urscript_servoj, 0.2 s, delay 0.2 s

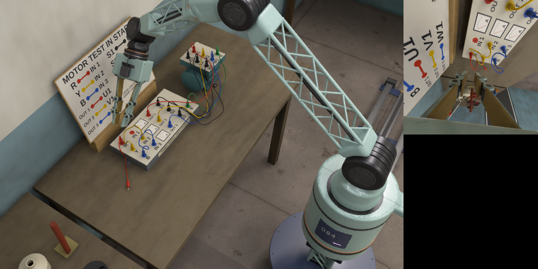R joints 88 45 84 45 65 -120, 282 -853 979, 64 10 -76, -14 99 1, 24. Torso joints 41. Base. Camera 1029 17 2281, -51 -35 -78, -55 83 -1
servoj([1.5312, 0.7880, 1.4577, 0.7879, 1.1423, -2.1020])
rq_move(220)
set_torso([0.041])
set_base([0.000, 0.000, 0.0000])

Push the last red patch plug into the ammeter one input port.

servoj([1.4921, 0.7790, 1.4873, 0.7686, 1.1627, -1.7672])
